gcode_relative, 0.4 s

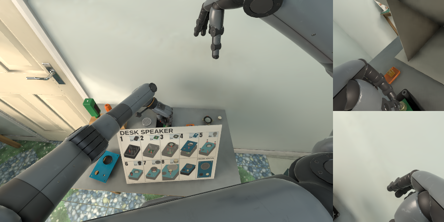R 482 -203 550, 0 0 -100, 100 0 0, 96, tips 17 -13 122, 29 106 123, 6 107 125, -18 107 121. L 530 -98 74, -6 -13 -99, 39 91 -14, 0, tips 24 -41 122, 25 -59 125, 6 -35 77, -12 -33 67. Base. Head -11 54. Camera 122 -14 761, 57 -12 -81, -20 -98 0

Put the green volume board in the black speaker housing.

T2 G91 G1 X0.3 Y0.2 Z-7.0 A0.0 B0.0 C0.0 S0.2
